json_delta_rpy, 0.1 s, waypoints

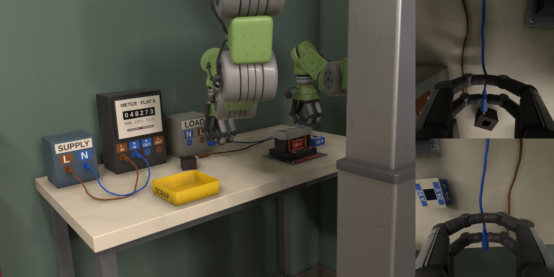R 523 -421 896, 0 -1 -100, 100 -3 0, 0, tips 18 -6 130, 18 4 130, -18 10 129, -18 -11 129. L 526 -41 895, 0 1 -100, -100 1 0, 0, tips 18 6 129, 18 -4 129, -18 -11 129, -18 10 129. Base. Camera -510 695 1218, 81 -54 -23, -57 -82 -6

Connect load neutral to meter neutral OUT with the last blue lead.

{"right": {"position": {"x": -1.0, "y": 68.0, "z": 32.4}, "rotation": {"roll": 0.1, "pitch": -0.6, "yaw": 5.9}, "thumb": {"thumb_x": 0.7, "thumb_y": 21.1, "thumb_z": -17.3}, "index": {"index_x": 0.0, "index_y": -30.1, "index_z": -28.7}, "middle": {"middle_x": 0.0, "middle_y": -29.5, "middle_z": -25.0}, "ring": {"ring_x": 0.0, "ring_y": 29.9, "ring_z": -25.3}}, "left": {"position": {"x": -1.6, "y": 51.5, "z": 32.0}, "rotation": {"roll": 0.3, "pitch": 1.2, "yaw": -5.7}, "thumb": {"thumb_x": 0.1, "thumb_y": -19.9, "thumb_z": -16.2}, "index": {"index_x": 0.0, "index_y": 29.2, "index_z": -26.1}, "middle": {"middle_x": 0.0, "middle_y": 29.8, "middle_z": -23.1}, "ring": {"ring_x": 0.0, "ring_y": -29.4, "ring_z": -23.7}}, "base": {"forward": 0.3, "left": 0.1, "turn_left": 0.0}}
